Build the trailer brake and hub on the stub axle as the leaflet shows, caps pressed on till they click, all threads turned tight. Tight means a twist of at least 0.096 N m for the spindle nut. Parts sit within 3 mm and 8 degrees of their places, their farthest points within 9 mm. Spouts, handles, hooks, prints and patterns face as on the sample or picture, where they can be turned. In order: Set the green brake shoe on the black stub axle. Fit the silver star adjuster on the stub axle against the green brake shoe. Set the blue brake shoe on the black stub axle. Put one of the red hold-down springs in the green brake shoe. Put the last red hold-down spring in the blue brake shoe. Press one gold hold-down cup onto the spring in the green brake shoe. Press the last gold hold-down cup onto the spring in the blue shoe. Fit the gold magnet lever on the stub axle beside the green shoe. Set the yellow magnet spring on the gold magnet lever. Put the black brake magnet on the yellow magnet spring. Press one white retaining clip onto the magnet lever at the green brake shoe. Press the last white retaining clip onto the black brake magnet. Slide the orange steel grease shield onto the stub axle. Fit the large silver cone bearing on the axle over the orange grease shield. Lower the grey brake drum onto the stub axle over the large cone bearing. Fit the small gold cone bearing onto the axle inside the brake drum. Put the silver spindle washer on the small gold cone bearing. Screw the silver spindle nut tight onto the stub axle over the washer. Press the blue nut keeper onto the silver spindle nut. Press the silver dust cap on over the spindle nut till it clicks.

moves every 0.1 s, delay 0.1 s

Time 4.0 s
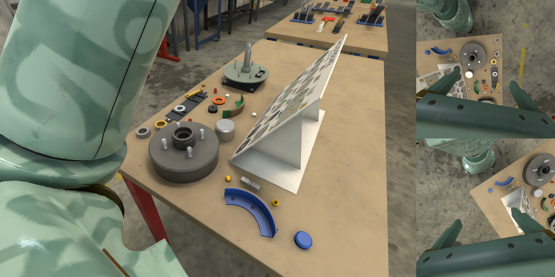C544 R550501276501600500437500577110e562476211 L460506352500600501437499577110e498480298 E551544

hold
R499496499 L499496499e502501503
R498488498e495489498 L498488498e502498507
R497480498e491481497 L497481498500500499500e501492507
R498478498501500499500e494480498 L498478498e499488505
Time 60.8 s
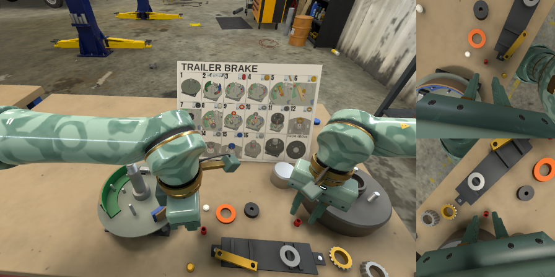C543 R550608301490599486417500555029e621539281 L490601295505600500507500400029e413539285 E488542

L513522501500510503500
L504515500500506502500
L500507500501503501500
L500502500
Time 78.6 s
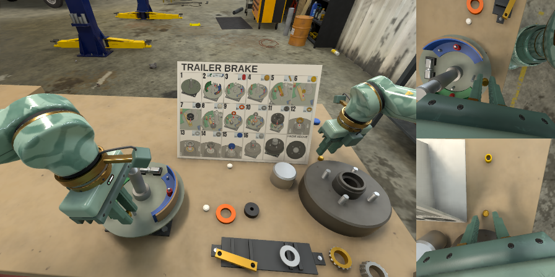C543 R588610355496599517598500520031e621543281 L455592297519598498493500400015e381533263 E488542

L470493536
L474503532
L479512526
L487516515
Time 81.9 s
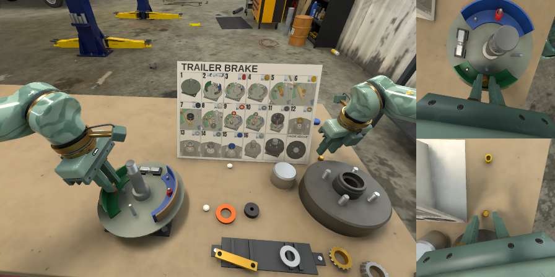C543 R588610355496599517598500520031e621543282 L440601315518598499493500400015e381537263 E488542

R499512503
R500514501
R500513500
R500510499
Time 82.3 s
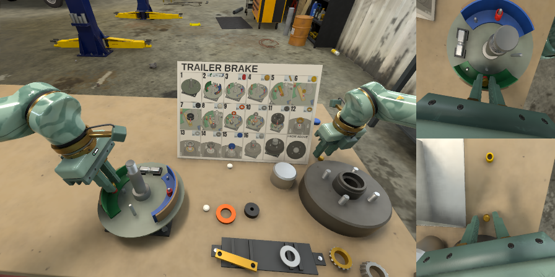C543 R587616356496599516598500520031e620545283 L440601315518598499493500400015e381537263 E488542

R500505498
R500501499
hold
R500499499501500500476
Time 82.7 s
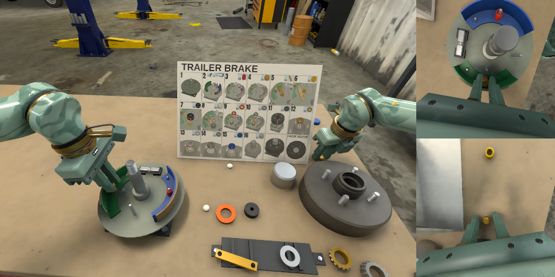C543 R587619357496599517598500520031e620546283 L440601315518598499493500400015e381537263 E488542

hold
hold
hold
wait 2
L500498499500500500510
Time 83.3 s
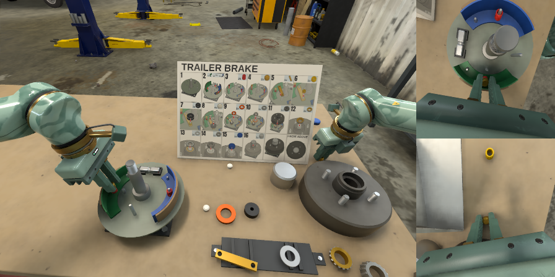C543 R587618356496598517598500520015e620546283 L440601315518598499493500400015e381537263 E488542

L500498499500500500507
R500492500 L500494499
R500483500 L499487501500499500500
R499470499 L492479508500494500500
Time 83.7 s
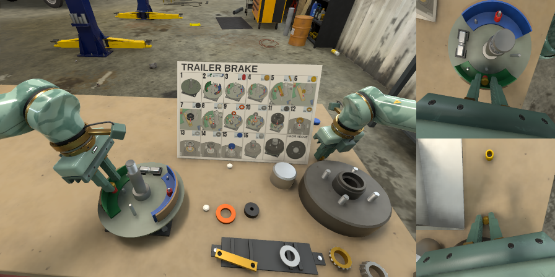C543 R587615357496598517598500520015e620545283 L440597315518598499493500400022e381536263 E488542

R497460497 L485475517500489500500
R488459492499496500500e503485496 L478478527500486500500
R477465486499492500500 L472484535500484500500
R466478479499489500500 L470491537500485500500
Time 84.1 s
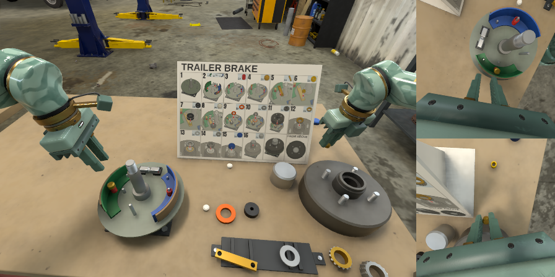C543 R582598353496598517597500525015e622539281 L430588326519598502514500401022e382532264 E488542

R458490473499486500500 L473496533500486500500
R455496471500485500500 L482503522500490501500
R455497472499484501500 L491509512501493501500
R454497472499484501500 L496507505
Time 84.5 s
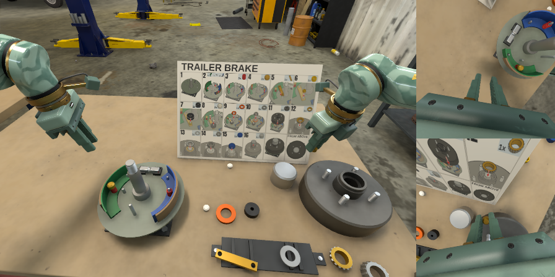C543 R566595342493598516590499543015e621538281 L422588336518598505528499404022e385532267 E488542

R452497473500484501500
R452497474500484501500e483494519 L500500499500500500500
R452497476499484500500
R451497477499484500500
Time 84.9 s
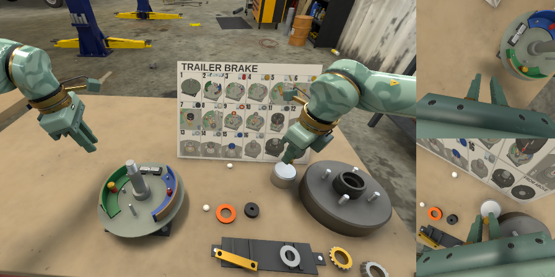C543 R542594330489599513575499566015e614536290 L422589337518598505530500405022e385533267 E488542

R451497478500484501500
R451497480500484501500
R450497482500484501500
R449496485500484501500
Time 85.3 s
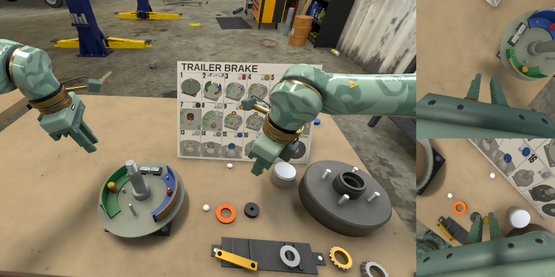C543 R523593321487599510559499581015e604535299 L422590337517598505530500405022e385533267 E488542

R449496487499484500500
R448497490499484500500e453494521
R447497492500484501500
R448497494501484501500
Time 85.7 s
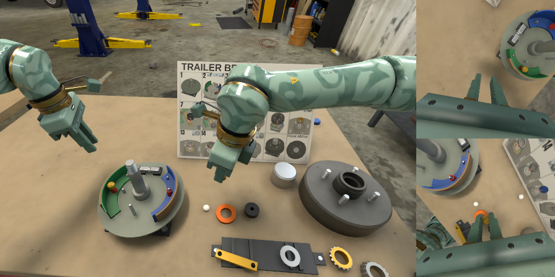C543 R500591316485599506537500593015e584533309 L422589337517598505530500405022e385533267 E488542

R448498495501484501500
R451501495500485501500
R456504495500486501500
R470508497500491501500
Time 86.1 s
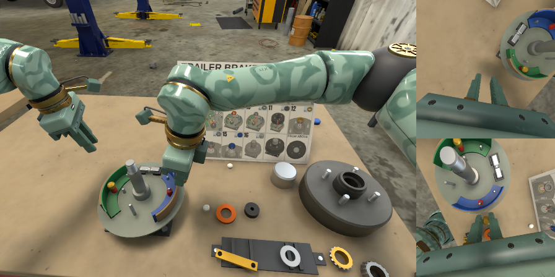C543 R478592313484599502514500599015e562532314 L422589337518598505530500405022e385533267 E488542

R484510499500495501500
R494506500
hold
hold
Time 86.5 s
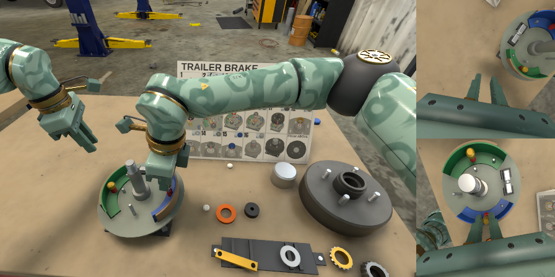C543 R471595312483599501507500600015e553534314 L422589337518598505530500405022e385533267 E488542

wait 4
R501504499
R501509499
R500510499
R500509499
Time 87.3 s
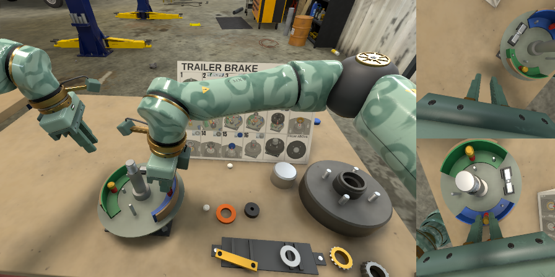C543 R472597312483599501507501600015e553536314 L422589337518598505530500405022e385533267 E488542

R500509499501500500500
R500510499
R500513499
R499517500
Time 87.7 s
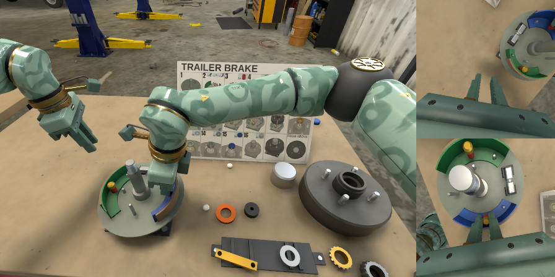C543 R471600312482598502507499600015e553537315 L422589337517598506530500405022e385533268 E488542

R499517500
hold
hold
R500512500
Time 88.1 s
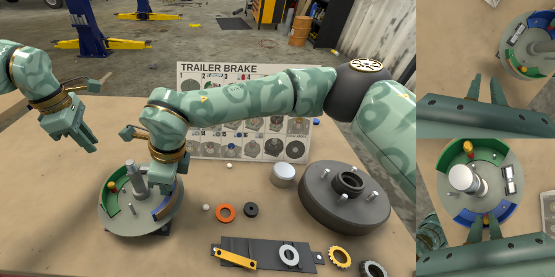C543 R471600313483598502507499600015e553537315 L422589337517598506530500405022e385533268 E488542

R500507500
R500502500
R500498500
hold
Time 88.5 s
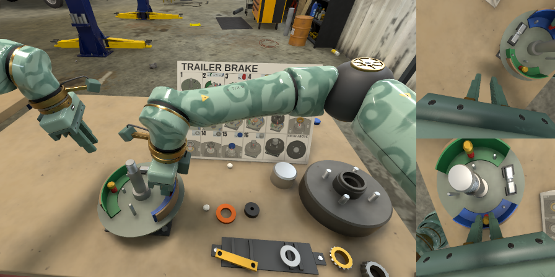C543 R471599312483599502507500600015e553537314 L422589337518598505530500405022e385533267 E488542

R500497500
hold
hold
R500498500500500500510
R500498500500500500507
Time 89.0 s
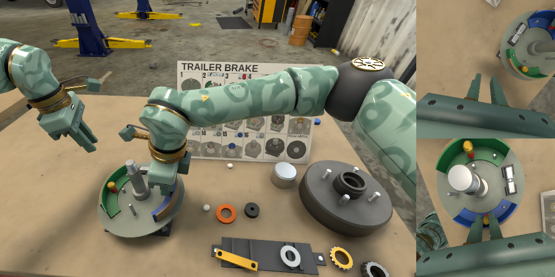C543 R471599312483599501507500600015e553537314 L422589337518598505530500405022e385533267 E488542

R500492500
R502486499
R506480501500500501500
R513477504500501502500 L502499500
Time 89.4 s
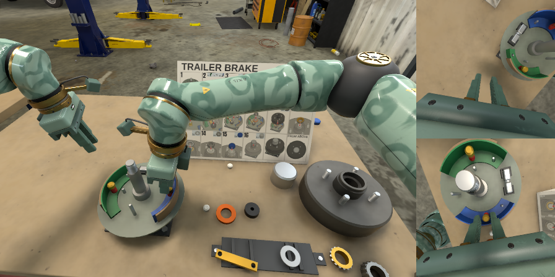C543 R472595312483598502507500600022e554535314 L422589337518598505530500405022e385533267 E488542

R527484509500503503500 L507499502500501500500
R540495513500505505500 L515499504500502500500
R547500515500505506500 L528500506500504500500
R548501515501505506500 L539499506500506500500
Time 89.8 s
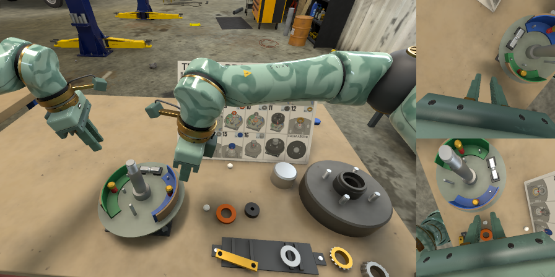C543 R488590318475597503513500599022e575534312 L428589339518598505527500404022e389533271 E488542

R548502515501506506500 L546499503500507500500
R548502515501506505500 L549499497501508500500
R548502515501505505500 L550499490501508499500
R548502515501505505507 L548499483500508499509
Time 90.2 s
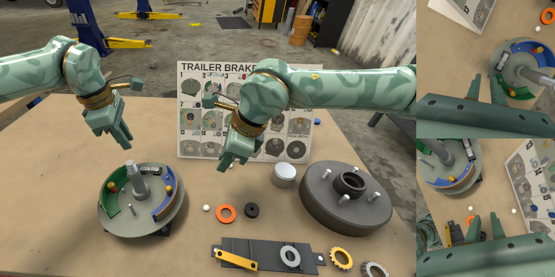C543 R507590324468594507521500598022e593537306 L447589339518598503517500401022e396533276 E488542

R548501516501505506500 L545499476500508499500
R548501516501505506500 L543498471500508499500
R548501516502506505500 L539499467500508499500
R548502516502506505500 L536499464500507500500
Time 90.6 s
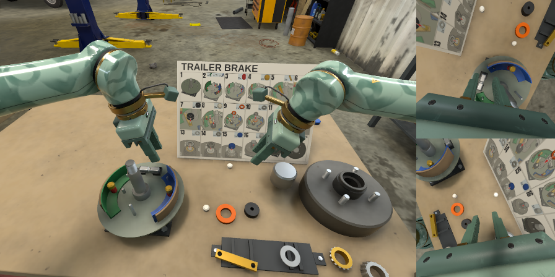C543 R531591333459590513530500595029e616541288 L469589326519598501503500400031e403532280 E488542

R548502516502506505500 L533499461500507499500
R548502515502506506500 L531499459500508499500
R548501515502505506500 L530500458499508499500
R549501516503505505500 L530500458499508499500
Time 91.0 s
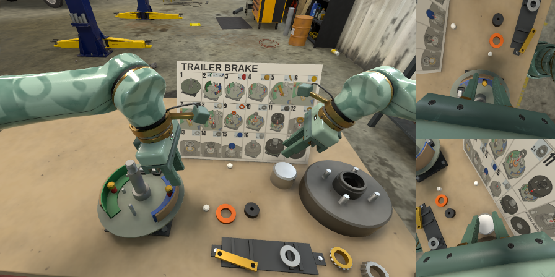C543 R553592340453586519538500593029e626543274 L483589309520598499492501400031e406532282 E488542

R548502517503506505500 L530502458499508500500
R547503518502507505500 L529505459499508500500
R546504522503507505500 L528514462500508499500
R544505526503508504500 L524523466500508499500
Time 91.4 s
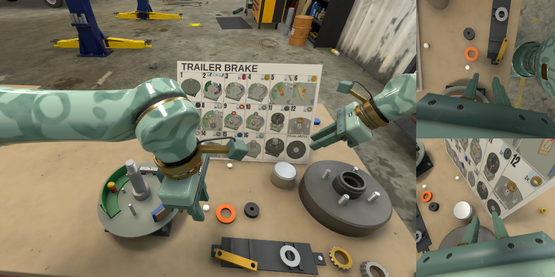C543 R571593348448582526545500589029e629543268 L495591293519598496481500402031e412533284 E488542

R540508532503510504500 L517532475499507499500
R534511537503512503500 L511535485499506499500
R524515543502514501500e488503524 L505529492500505499500
R514517547501515501500 L502519497500503500500
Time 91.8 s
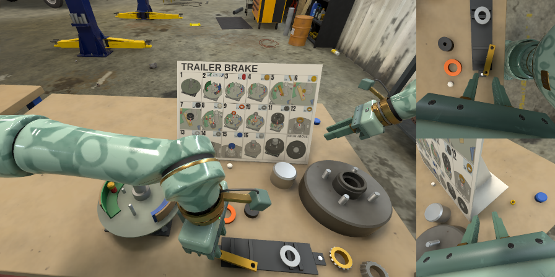C543 R588597363449577537559500581029e628544270 L502605284520598494471500404031e419541287 E488542

R508517546501514500500 L500509499
R505519540501513499500
R502516527501509499500
R500514514500505500500
